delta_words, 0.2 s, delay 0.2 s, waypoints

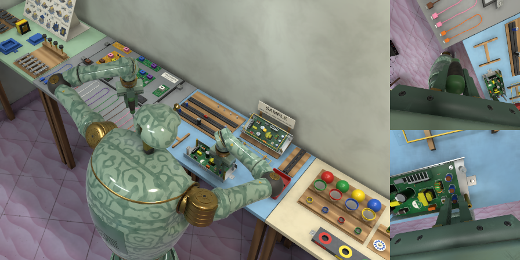R 155 1555 1160, 0 100 0, 77 0 -64, 16. L -243 1345 1348, 0 100 -1, 98 0 21, 29. Base. Camera 1602, 2 75 67, 100 -2 0

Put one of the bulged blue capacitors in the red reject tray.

R down 8 L right 0 close 10 B500500500
